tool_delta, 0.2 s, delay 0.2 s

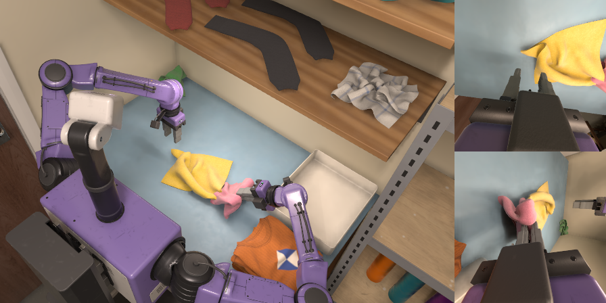R 96 1091 736, -71 57 42, -49 -82 30, 9. L -157 1051 959, -1 100 0, 77 0 -64, 39. Base. Camera 1189, 3 76 65, 100 -4 0

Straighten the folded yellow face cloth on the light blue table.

R501500479487500500496 L500500500 B500500500
